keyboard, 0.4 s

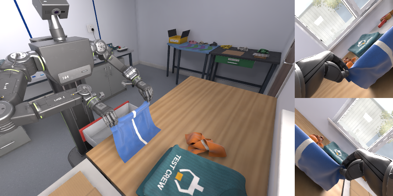R -171 454 493, 33 92 -22, 76 -40 -51, 0, tips 14 38 101, 17 50 105, 4 47 104, -11 45 102, -23 46 92. L -13 454 683, 28 92 -28, -64 40 66, 0, tips 15 -36 102, 18 -49 106, 3 -46 104, -10 -43 102, -23 -45 92. Base. Camera 1412, -1 54 84, 100 3 0

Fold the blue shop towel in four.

R> a28 f22 w22 i2 j3 L> a28 f21 w23 i3 j3
